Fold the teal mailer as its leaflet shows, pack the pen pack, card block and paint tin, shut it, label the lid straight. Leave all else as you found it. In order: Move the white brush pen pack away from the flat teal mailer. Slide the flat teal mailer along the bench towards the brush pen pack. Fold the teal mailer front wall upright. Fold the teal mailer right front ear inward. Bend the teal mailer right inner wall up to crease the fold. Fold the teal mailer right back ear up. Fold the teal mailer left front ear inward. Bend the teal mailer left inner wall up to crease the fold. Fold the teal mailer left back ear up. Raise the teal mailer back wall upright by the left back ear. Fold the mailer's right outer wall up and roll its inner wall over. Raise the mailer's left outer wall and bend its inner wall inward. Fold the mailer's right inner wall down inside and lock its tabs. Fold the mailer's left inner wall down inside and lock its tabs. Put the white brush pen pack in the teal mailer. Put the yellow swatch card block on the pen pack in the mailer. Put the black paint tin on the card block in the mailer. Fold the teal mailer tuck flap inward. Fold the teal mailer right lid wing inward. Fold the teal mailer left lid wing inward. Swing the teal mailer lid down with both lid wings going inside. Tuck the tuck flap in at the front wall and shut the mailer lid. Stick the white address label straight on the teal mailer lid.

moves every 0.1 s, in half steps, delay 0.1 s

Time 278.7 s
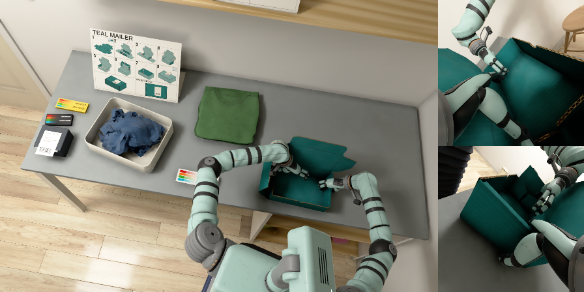C564 R635870379495600502405494530027t513520605i518559605m504560605e658816302 L592858391495600502402495521081t514532589i518390589m503389590e503805374

R502506497t500504499i500498500m500499500 L500504500
R502506497t501513496i500491497m500496498 Lt497499500
R502506497t502522491i499482494m500493497
Rt503528488i499477493m500489497
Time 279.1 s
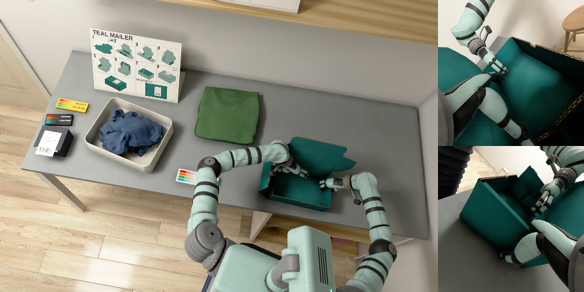C564 R635870379494600502405494530017t513527604i518558605m504555605e658816302 L592858391495600502402495521081t514532589i518390589m503389590e503806374

Rt503524489i499484495m500492498 Lt497499501
Rt504524489i500489496 Lt498499501
R499506497i500489495
hold
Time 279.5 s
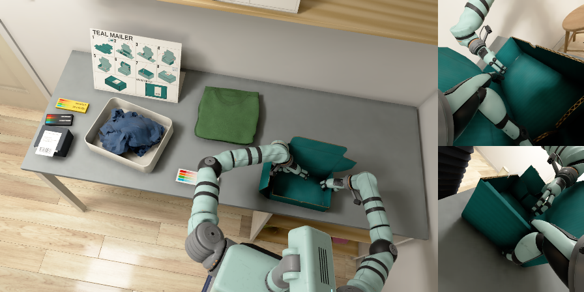C564 R635870379496600502405495530004t513531603i517547603m503549604e659816302 L592858391495600502402495521081t512531589i518390589m503389590e503806374

Rt503522490i500490496m500496498 L500492500
Rt503520490i500491496m500497498 L500476500t499499501
Rt503519492i500492497 L500454500
Rt502518492m500497499 L499432497t501500500
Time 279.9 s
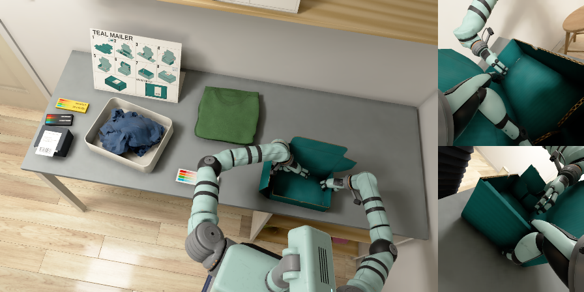C564 R635870379495600502405495530004t513531603i518547603m503549603e659816302 L592855391495600502402495521081t511531589i518390589m503389590e503804375

Ri499492497 L499440497
L498470499
hold
hold
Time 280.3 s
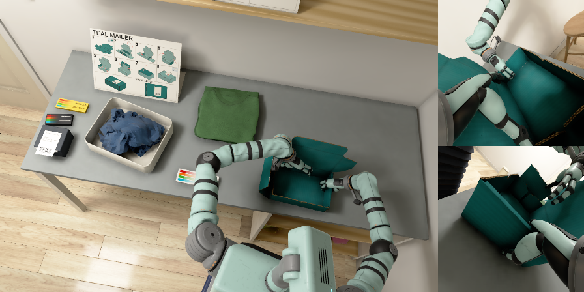C564 R635870379495600502405495530004t512532603i517548603m503550604e659816302 L592845391496600502402495521081t512531589i518390589m503389590e502799376

hold
L488456492497500491500t501495505i500506505m500506505
L469420489494500480500t501490509i500511509m500511509
L438434496494500472500t500489509i500512509m500512509
L413464505494500470500i500513508m500512508
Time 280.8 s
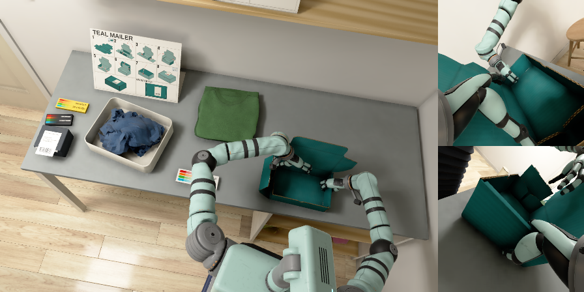C564 R635870379495600502405495530004t512532603i517548603m503550604e659816302 L589837389503600500402503521081t513526594i518395594m503394595e495797377

L400486514492500468500t500495503i500513508m500512507
L396502516490500467500t500496502i500511506m500512505
L396512516490500467500t500495502i500511504m500512503
L402520515492500468500t500494503i500511502m500511501
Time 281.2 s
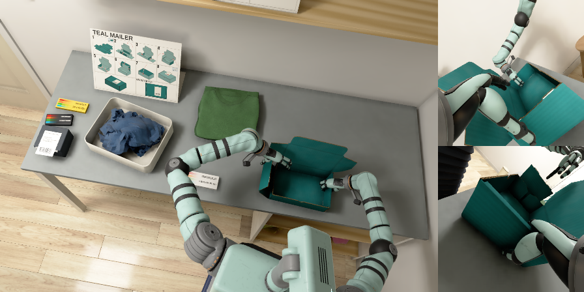C564 R635870379495600502405495530004t512531603i517547603m503550604e659816302 L569833392527596495406528520081t513518600i518409604m503409604e471802369

L422546514493500467500t500493503i500510500m500512500
L449570509493502467500t500490503i500509500m500510500
L486564500493500474500t500488502i500504500m500505500
L518544495495500482500i500503500m500503500
